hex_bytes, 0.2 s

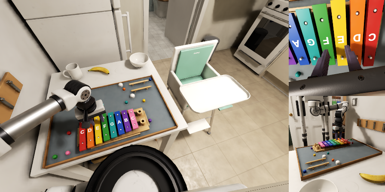R -226 551 278, 1 100 0, -91 1 -42, 35. Base. Camera 645, 0 79 62, 100 0 0

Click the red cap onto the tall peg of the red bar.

750AC18137F37F575CAF4800800800
